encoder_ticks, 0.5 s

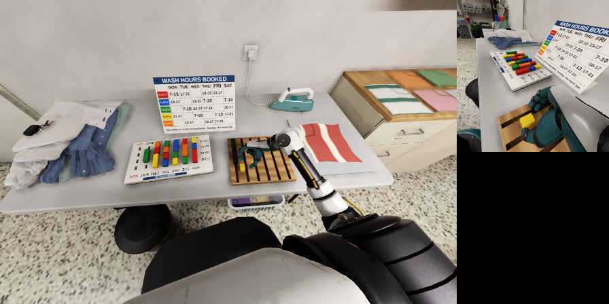R joints 4 35 114 71 -78 -3, 407 -220 835, -24 42 -88, 87 50 1, 43, tips 15 18 124, 24 76 125, 6 76 125, -9 40 66, -21 39 59. Torso joints 328. Base. Head -17 52. Camera 86 -27 1419, 55 -18 -81, -30 -95 1
2090,2445,3347,2853,1161,2010,43,15,18,124,24,76,125,6,76,125,-9,40,66,-21,39,59,328,0,0,2048,1851,2636

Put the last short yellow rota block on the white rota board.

2159,2363,3340,2787,998,1806,43,15,18,124,24,76,125,6,77,125,-10,40,65,-21,39,59,328,0,0,2048,1852,2634
